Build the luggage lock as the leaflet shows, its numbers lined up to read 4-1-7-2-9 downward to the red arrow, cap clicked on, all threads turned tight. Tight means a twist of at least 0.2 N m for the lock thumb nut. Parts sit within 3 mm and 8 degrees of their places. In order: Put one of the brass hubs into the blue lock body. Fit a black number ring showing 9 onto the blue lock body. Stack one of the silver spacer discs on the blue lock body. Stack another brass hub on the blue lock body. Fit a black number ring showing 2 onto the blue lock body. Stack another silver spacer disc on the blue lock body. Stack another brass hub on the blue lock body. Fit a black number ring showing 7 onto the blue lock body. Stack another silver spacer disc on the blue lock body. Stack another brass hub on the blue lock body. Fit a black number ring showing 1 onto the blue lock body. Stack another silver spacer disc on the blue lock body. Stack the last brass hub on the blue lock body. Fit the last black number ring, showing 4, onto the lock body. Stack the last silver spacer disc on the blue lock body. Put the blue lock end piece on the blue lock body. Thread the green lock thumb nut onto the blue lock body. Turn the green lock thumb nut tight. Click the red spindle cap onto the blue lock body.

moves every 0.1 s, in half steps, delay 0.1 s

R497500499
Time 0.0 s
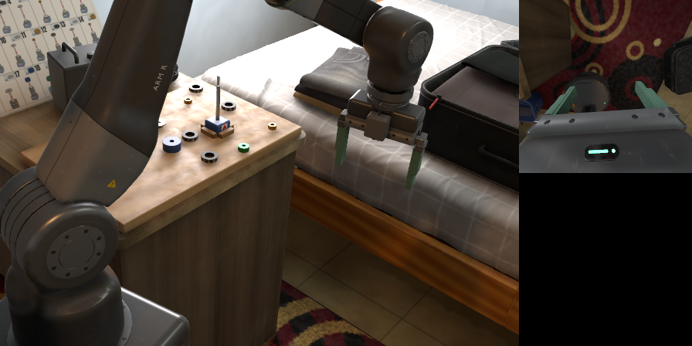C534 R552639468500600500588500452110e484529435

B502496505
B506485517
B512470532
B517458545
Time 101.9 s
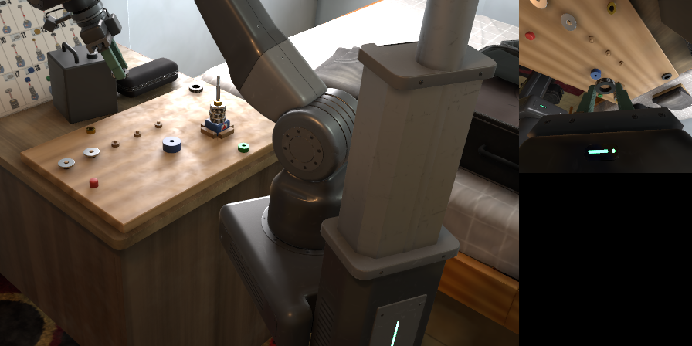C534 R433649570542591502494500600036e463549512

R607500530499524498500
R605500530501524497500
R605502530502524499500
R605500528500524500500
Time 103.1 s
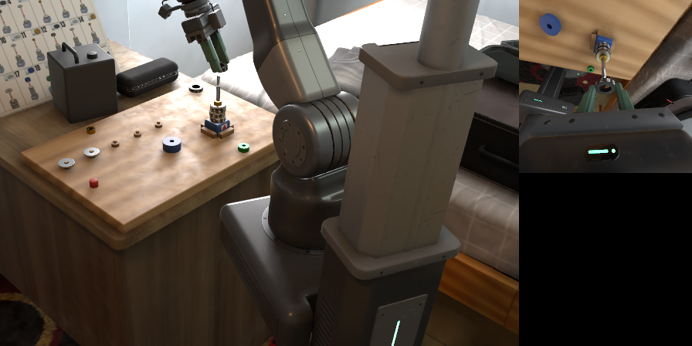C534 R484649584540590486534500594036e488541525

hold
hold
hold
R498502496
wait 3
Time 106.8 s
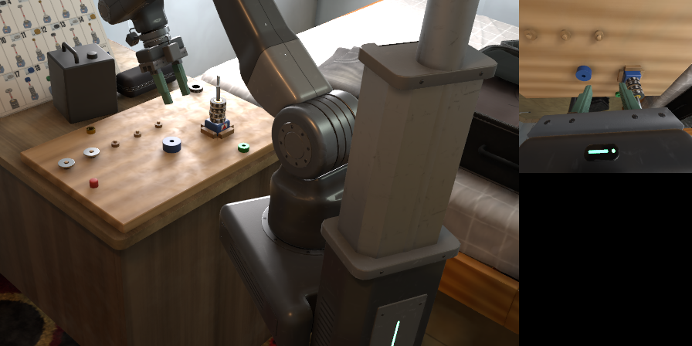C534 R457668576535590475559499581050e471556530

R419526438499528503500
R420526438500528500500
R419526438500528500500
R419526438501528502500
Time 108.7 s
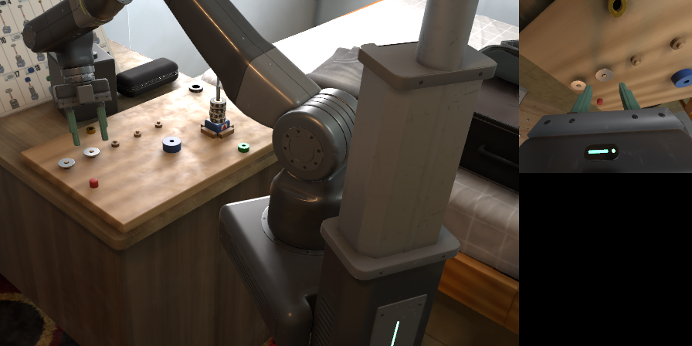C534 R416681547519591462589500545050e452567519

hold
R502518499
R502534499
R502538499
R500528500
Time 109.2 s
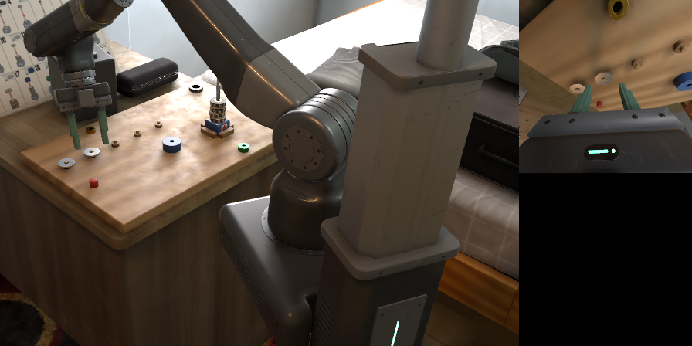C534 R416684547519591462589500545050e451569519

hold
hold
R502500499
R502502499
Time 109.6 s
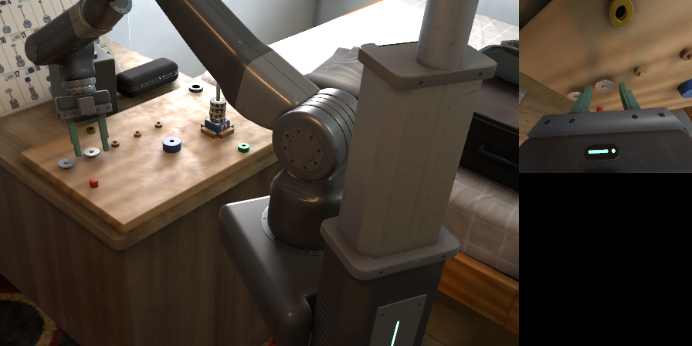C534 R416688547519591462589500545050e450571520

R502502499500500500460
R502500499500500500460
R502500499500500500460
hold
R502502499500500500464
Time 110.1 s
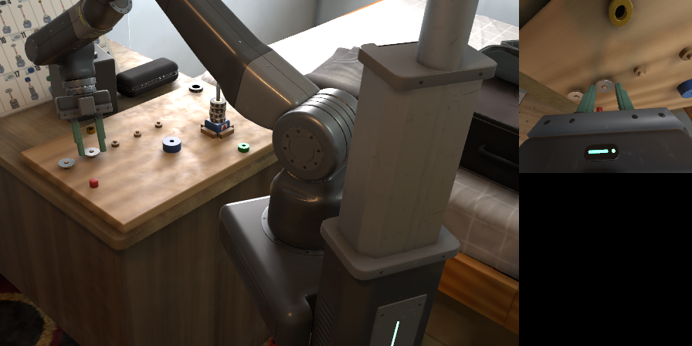C534 R416688547519591462589500545032e450571520

hold
R502498499
R503486501
R510470504
R535460518
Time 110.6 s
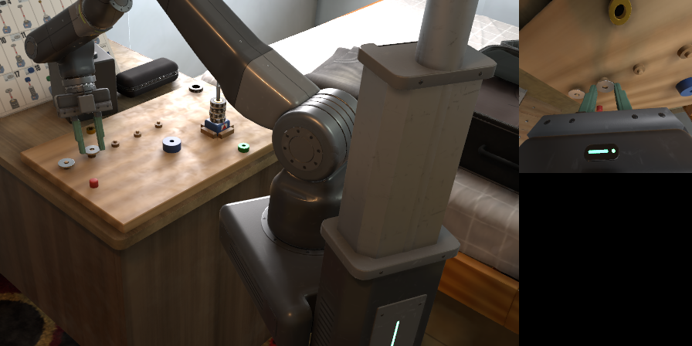C534 R416686547519591462589499545032e450570520

R560456530
R577452540
R583448544
R585446545
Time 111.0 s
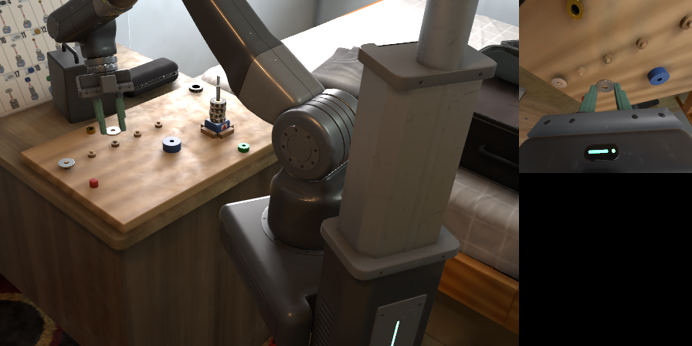C534 R429676554519591462589500545032e458562522

R585446545
R585448545
R585448545
R585446545
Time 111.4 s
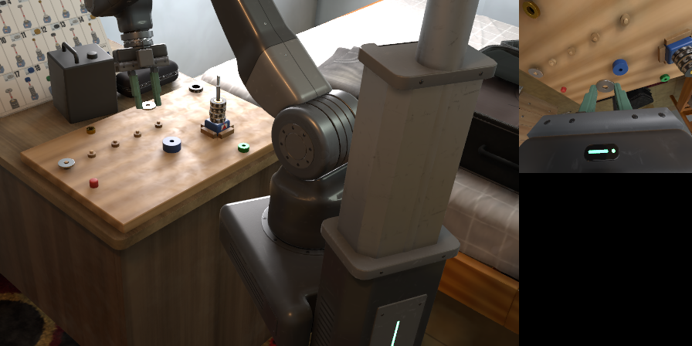C534 R448664564519591462589500545032e471552525

R584448546
R585452545
R587458544
R588472546
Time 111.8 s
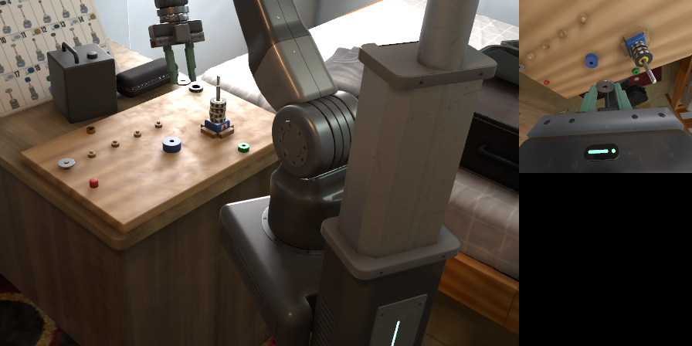C534 R466653574519591462589500545032e483546528

R583486544
R564494534
R541498520
R521502509
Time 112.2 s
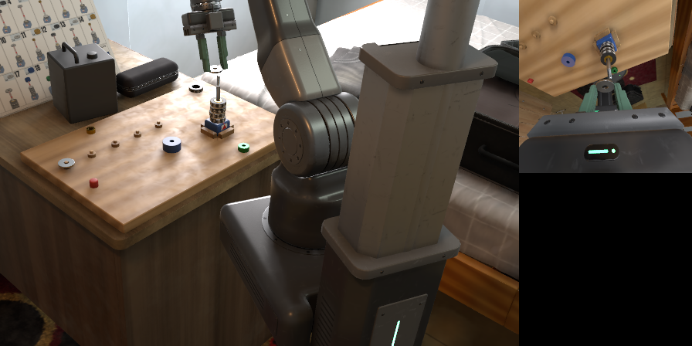C534 R482650582519591462589500545032e492544532

R507502501
hold
hold
hold
hold
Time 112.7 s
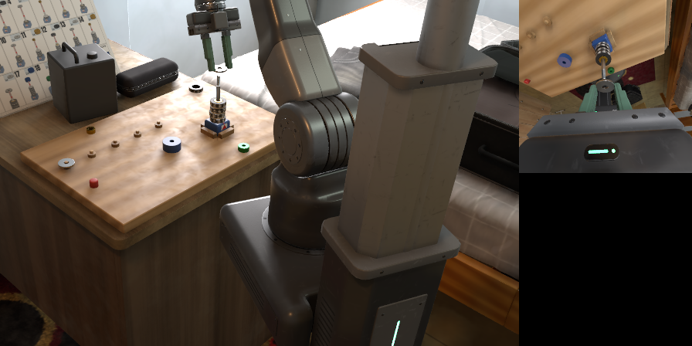C534 R483650583520591462589499545032e493544533

hold
hold
R498500496
hold
R499502498
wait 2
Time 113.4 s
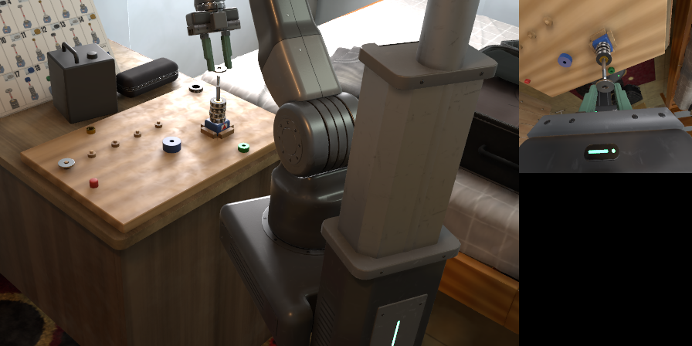C534 R483650583520591462589499545032e493544532

R499512498
R499526498
R499536498
R501542497
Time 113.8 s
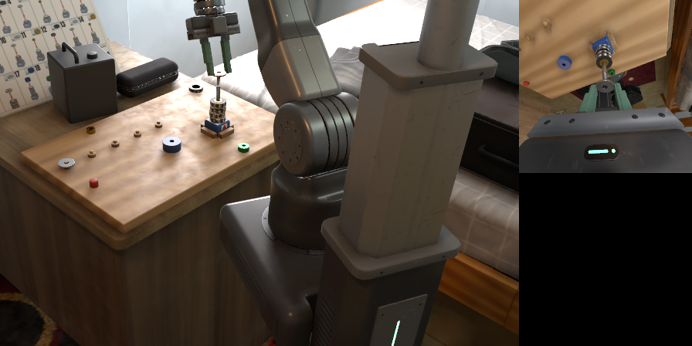C534 R483653583520591462589499545032e492545534

R501558497
R501568497
R499556498
R499534498501500502500
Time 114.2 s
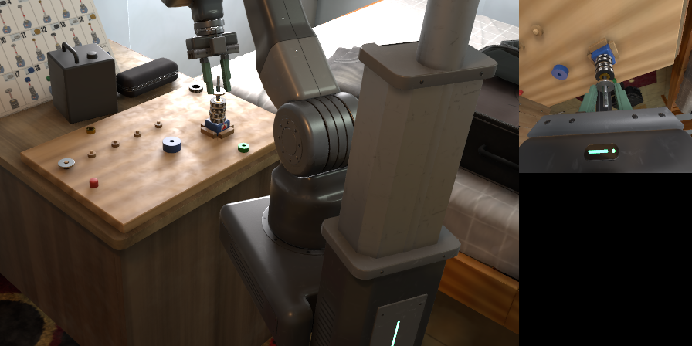C534 R483666583520590462589500545032e490551538

R499516498
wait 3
R501500497500500500515
hold
hold
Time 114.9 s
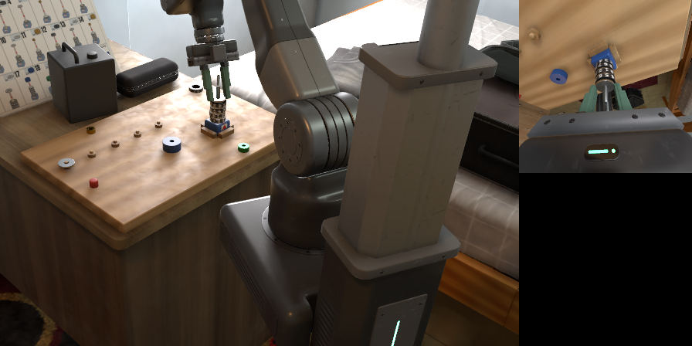C534 R483669583519591462589500545032e489553540

hold
hold
hold
R497492503500496500500
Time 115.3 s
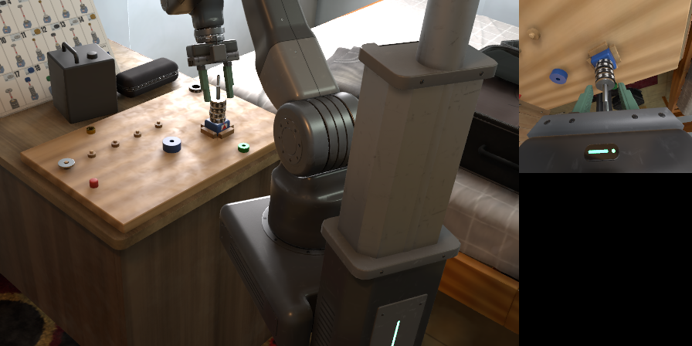C534 R483669583519591462589500545047e489553540

R493476514500490500500
R479466528500476500500
R464466543500458500500
R449472538500446500500
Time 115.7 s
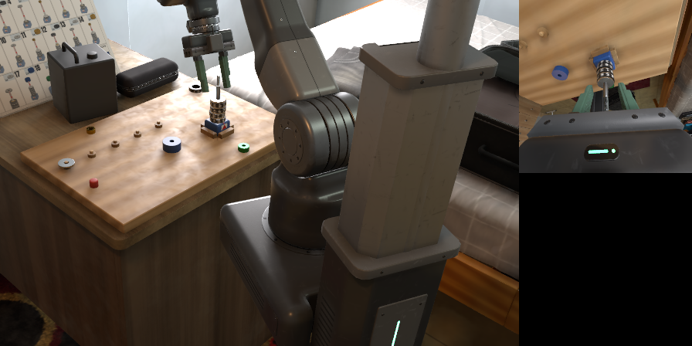C534 R479662589525591466580500560047e486554539

R441480513502442499500
R436482492502442499500
R434482482500442500500
R433484480500442500500
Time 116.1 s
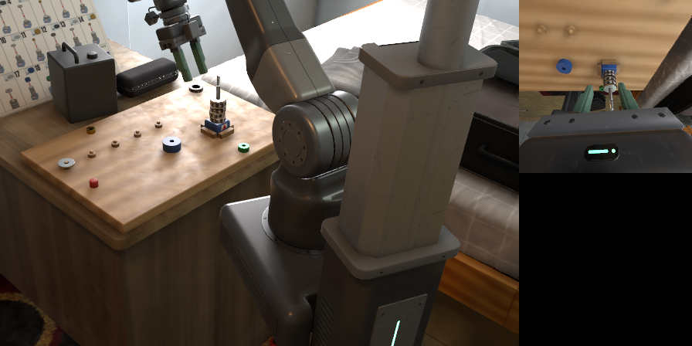C534 R467658590536591478552500586047e479554535

R433484480500442500500
R436484481500440500500
R436484481501440502500
R436484481501442502500
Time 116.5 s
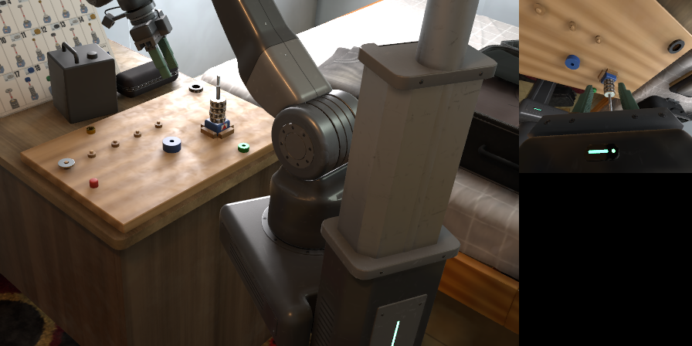C534 R453654586542590496509500600047e471552526

R434484482500442500500
R434484482500442500500
R436484481500442500500
R436482481501442502500
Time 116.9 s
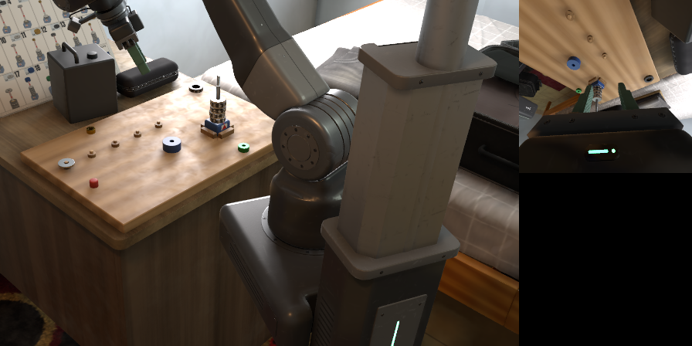C534 R438651583540591514466500594047e466550517

R436484481501442502500
R436484481501442502500
R434484482500440500500
R434484482500440500500
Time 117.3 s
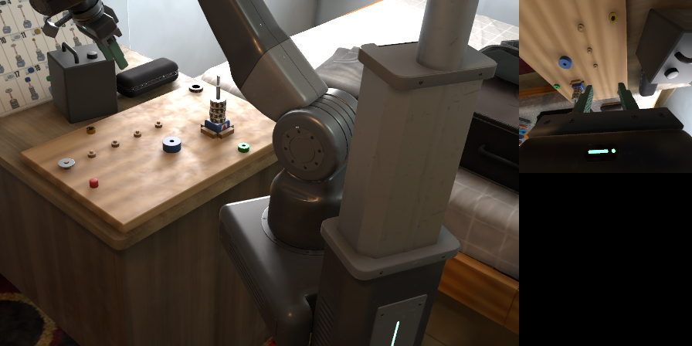C534 R424647579530591530429500571047e464547509

R437490483501442502500
R446516483501450502500
R461560488500464500500
R478594494500478500500
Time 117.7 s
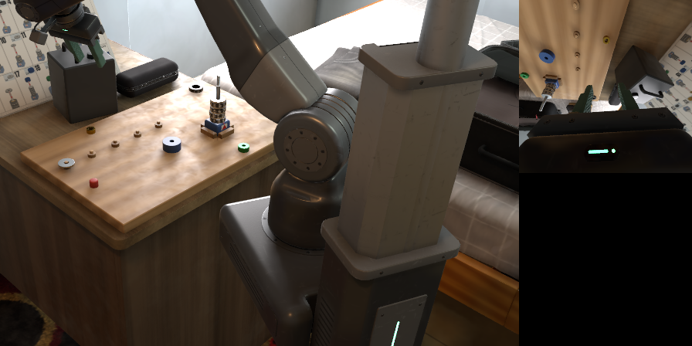C534 R411648576516590539407500537047e462546504

R493608499
R500608500
R502606499
R502588499
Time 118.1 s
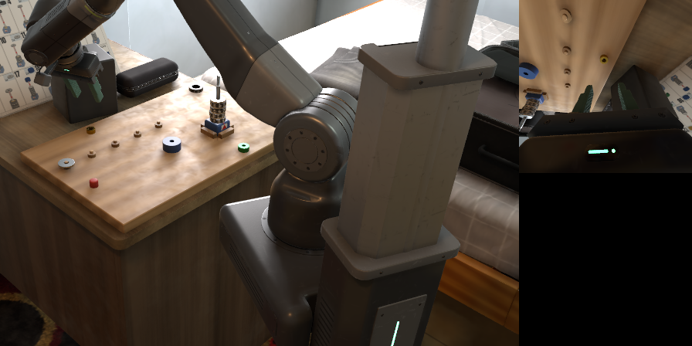C534 R409670575514590540405501532047e454556508

R502562499
R502534499
R502514499
hold
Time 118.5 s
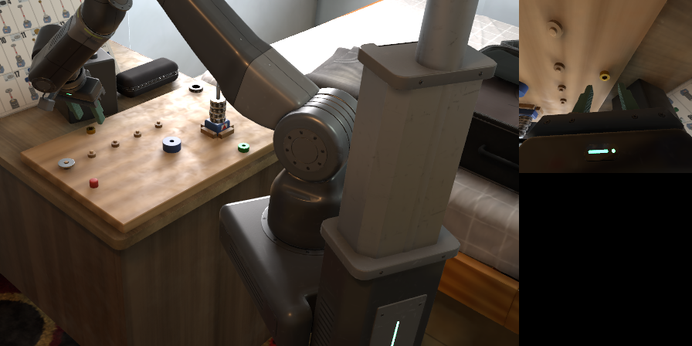C534 R409682575514590540405500532047e449564511

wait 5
R503500501
hold
hold
hold
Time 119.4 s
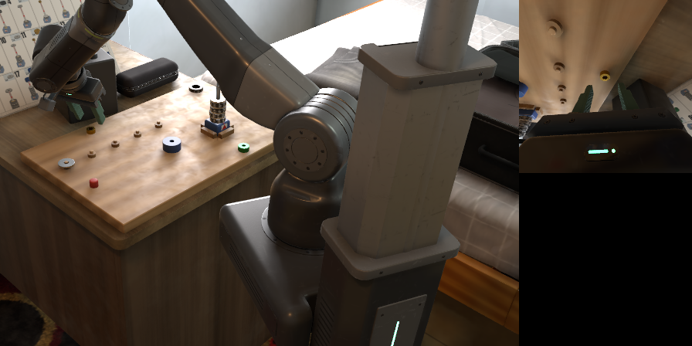C534 R409682576514591540405500532047e449564511

R502518499500500500489
R503534497
R501536497
R502526499
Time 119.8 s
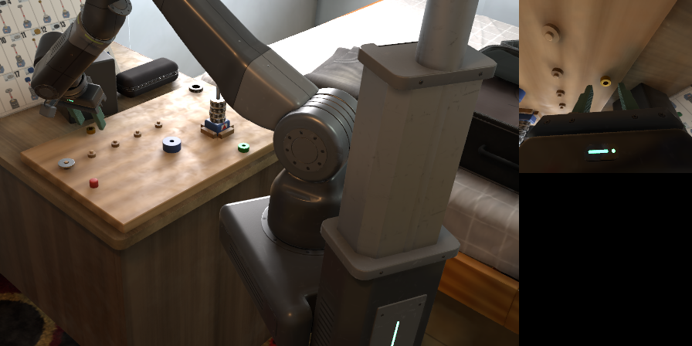C534 R409686575514591540405500532041e448566511

R502514499
hold
hold
hold
hold
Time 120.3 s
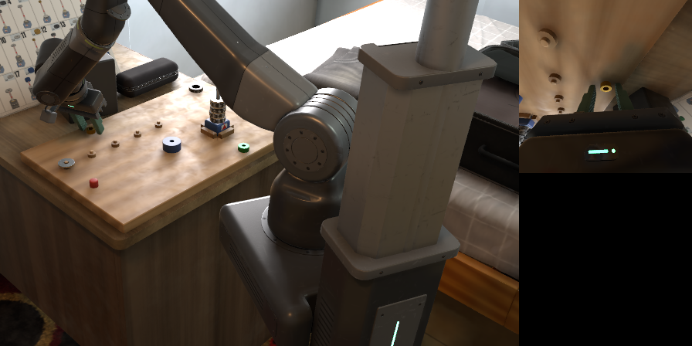C534 R409689575514591540405500532036e447568512

R502502499500500500465
hold
hold
hold
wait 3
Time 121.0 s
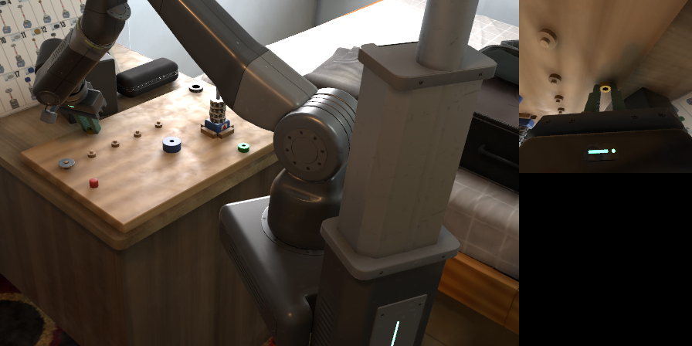C534 R409689575514591540405500532019e446568512

hold
R500492500
R500476500
R502454499
R504436498
R502416499
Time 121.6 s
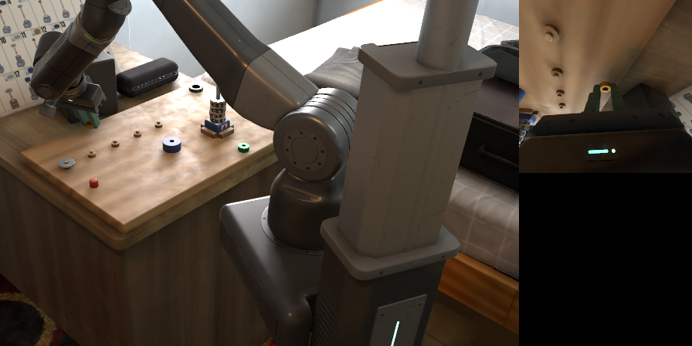C534 R409684575514591540405500532019e448565511

R502404499
R504398498500502500500
R507396501500504500500
R525410503500516500500
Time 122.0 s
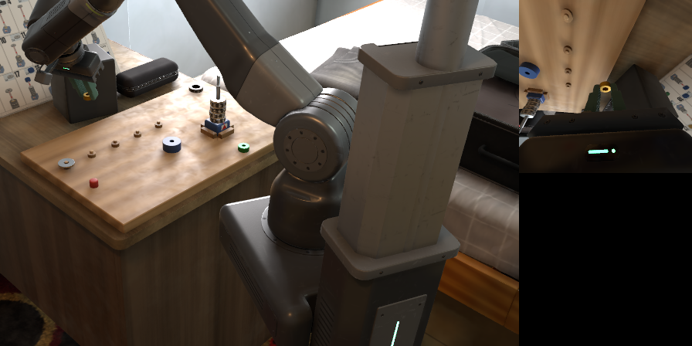C534 R409664575514591540405500532019e455554507

R554438506500536500500
R575466510500550500500
R583486512500554500500
R584498511499556498500
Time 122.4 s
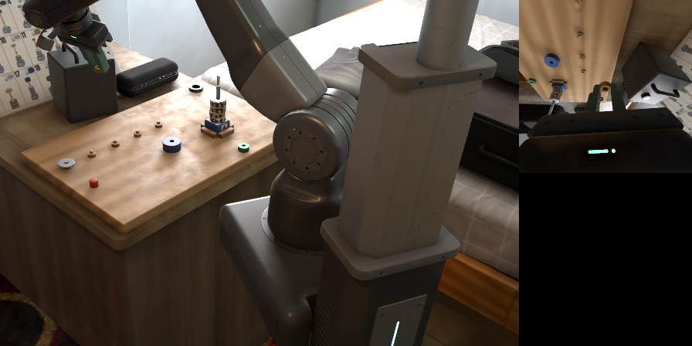C534 R419649576522591536415499553019e463546506

R584502511499556498500
R584502511500556500500
R584502511500556500500
R584502509499558498500
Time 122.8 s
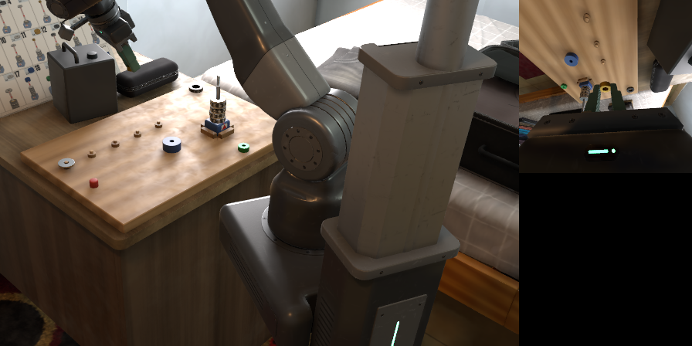C534 R437649579535591524444500583019e468544510

R584500509499556498500
R584500511500556500500
R584500511500556500500
R584502511500556500500
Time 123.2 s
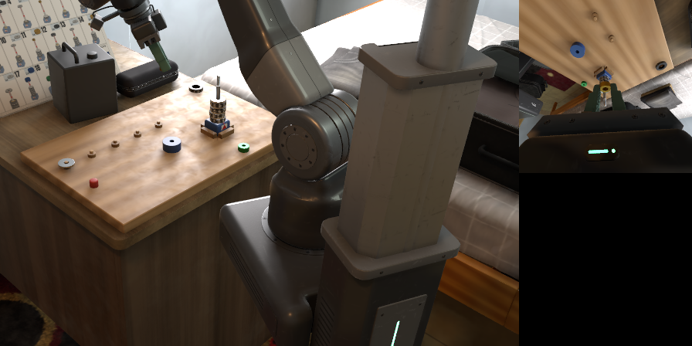C534 R455649581541591507483500599019e475543516

R584500509499556498500
R581500508499554498500
R577500508500552500500
R563500507500542500500
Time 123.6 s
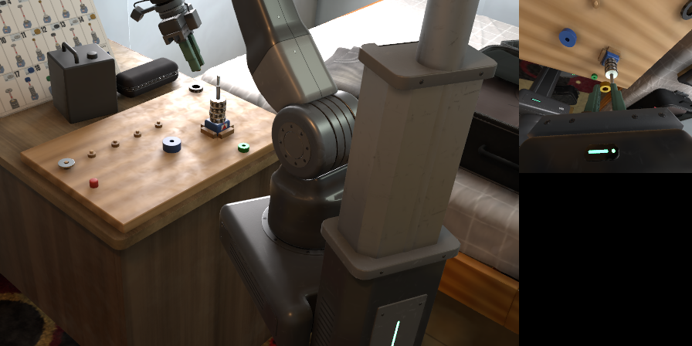C534 R473649583541591489525500597019e483542523

R545502505500530500500
R525502503501518497500
R511500500
hold
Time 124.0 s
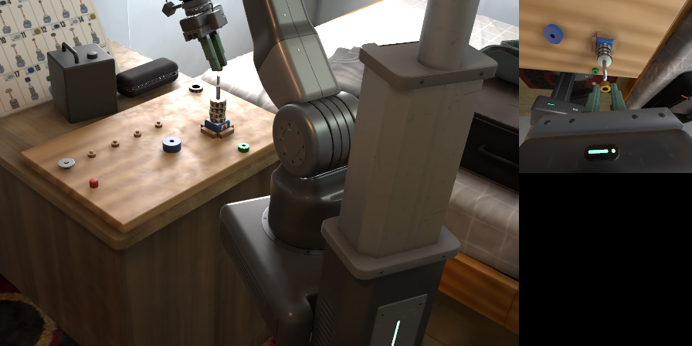C534 R483649584537591480547500588019e488542527

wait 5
R499502498
hold
hold
R501500497501500502500
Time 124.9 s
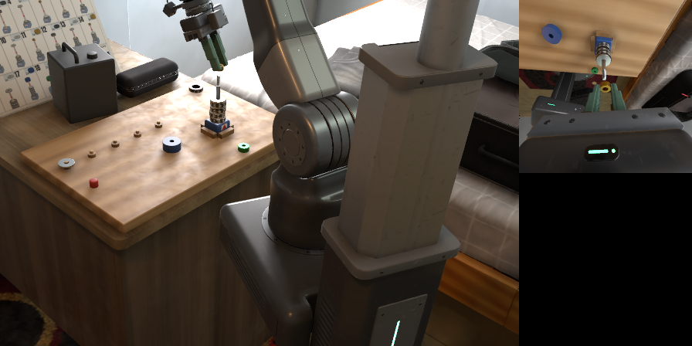C534 R483649584538590480548500588019e488542527

hold
R501502497
R501514497
R501526497
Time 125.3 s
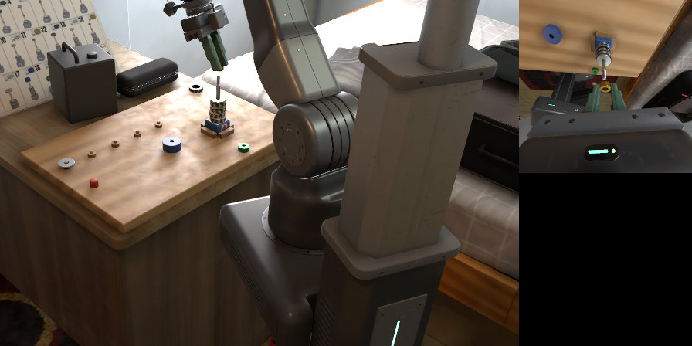C534 R484649584537591480548500588019e489542527

R501536497
R501540497
R501554497
R499564498
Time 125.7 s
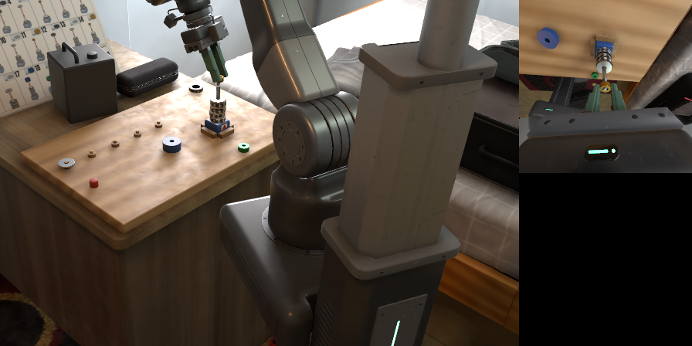C534 R484657584537591480548500588019e487545529

R499556498
R501534497
R501516497
hold
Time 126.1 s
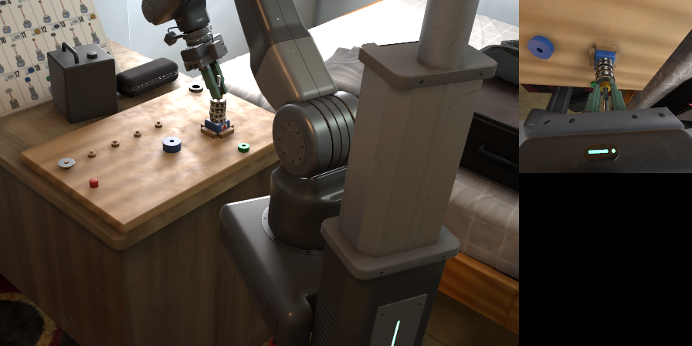C534 R484667584537591480548500588019e484550534

hold
hold
R502500499500500500533
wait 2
R499502498
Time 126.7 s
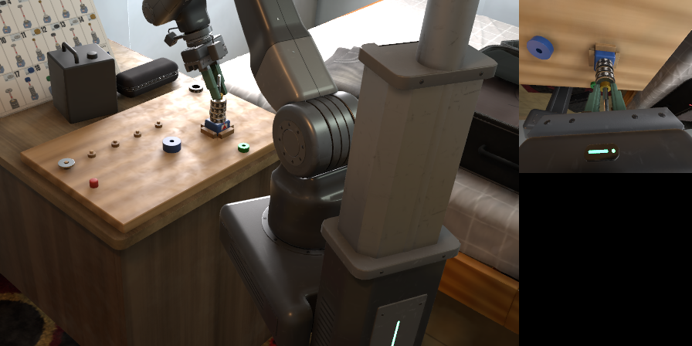C534 R484667584537591480548500588019e484550534

hold
hold
hold
hold
R496492502
